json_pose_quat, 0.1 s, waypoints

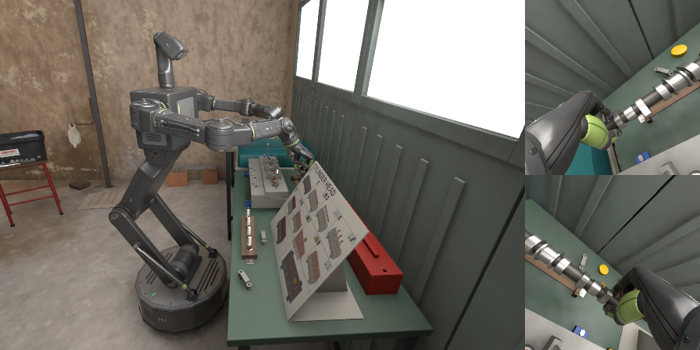R 635 -43 963, -2 -8 -100, 97 25 -4, 3, tips 15 32 124, 16 56 126, 6 44 63, -10 42 56, -22 41 51. L 569 219 964, -5 5 -100, -97 -24 3, 3, tips 15 -33 124, 16 -58 125, 7 -44 64, -10 -41 57, -22 -41 51. Base. Camera 619 -1094 1403, -14 91 -40, 99 16 3
{"right": {"position": [0.635, -0.043, 0.963], "rotation": [0.017, 0.612, 0.790, -0.038], "gripper": 0.003, "thumb": [0.015, 0.032, 0.124], "index": [0.016, 0.056, 0.126], "middle": [0.006, 0.044, 0.063], "ring": [-0.010, 0.042, 0.056], "little": [-0.022, 0.041, 0.051]}, "left": {"position": [0.569, 0.219, 0.964], "rotation": [0.004, -0.788, 0.614, 0.032], "gripper": 0.003, "thumb": [0.015, -0.033, 0.124], "index": [0.016, -0.058, 0.125], "middle": [0.007, -0.044, 0.064], "ring": [-0.010, -0.041, 0.057], "little": [-0.022, -0.041, 0.051]}, "base": [0.000, 0.000, 0.000]}

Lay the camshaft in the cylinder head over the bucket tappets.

{"right": {"position": [0.606, -0.050, 0.991], "rotation": [0.028, 0.615, 0.788, -0.024], "gripper": 0.000, "thumb": [0.017, 0.056, 0.115], "index": [0.021, 0.031, 0.115], "middle": [0.006, 0.045, 0.062], "ring": [-0.010, 0.044, 0.055], "little": [-0.021, 0.041, 0.051]}, "left": {"position": [0.541, 0.212, 0.992], "rotation": [0.019, -0.787, 0.616, 0.023], "gripper": 0.000, "thumb": [0.018, -0.055, 0.115], "index": [0.021, -0.034, 0.115], "middle": [0.007, -0.045, 0.062], "ring": [-0.011, -0.042, 0.056], "little": [-0.021, -0.041, 0.051]}}
